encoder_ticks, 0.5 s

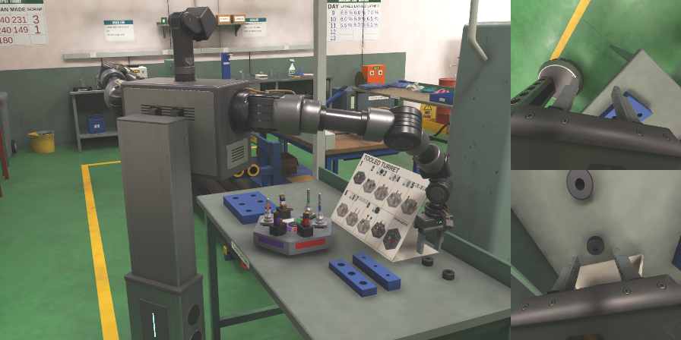R joints 79 73 -122 67 -44 18 41, 397 -674 59, 8 10 -99, -76 65 0, 58. L joints 108 55 -120 110 -72 5 -142, 469 401 232, 0 0 -100, 96 -27 0, 58. Torso joints 898. Base. Camera -1162 -922 751, 84 48 -27, 49 -87 -2
2948,2883,663,2814,1545,2252,2515,58,3281,2669,681,3303,1224,2103,429,58,898,0,0,2048

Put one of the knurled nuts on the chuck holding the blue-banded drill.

2872,2848,670,2765,1610,2273,2531,58,3281,2669,681,3302,1224,2103,428,58,898,0,0,2048
